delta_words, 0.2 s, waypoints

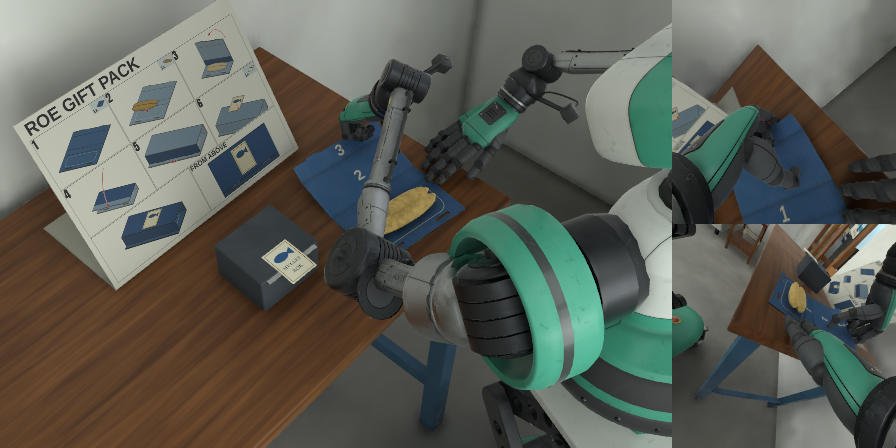R 245 1160 1093, -14 99 -6, -83 -15 -54, 30, tips 55 104 74, 27 143 97, 9 154 101, -18 144 98, -40 123 85. L 61 1104 1101, 8 99 -11, 65 -13 -75, 47, tips 16 -7 121, 15 -96 126, 6 -44 74, -10 -40 66, -21 -39 60. Base. Camera 1953, 0 77 64, 100 1 0

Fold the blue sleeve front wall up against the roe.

R right 4 down 15 away 1 tipaway 2 tipright 4 close 15t500500500i501501500m496471523r500500500 L left 5 down 3 away 3 tipaway 1 tipleft 1 close 11t501490492i500505501m499500501r500500500l500500500 B500500500
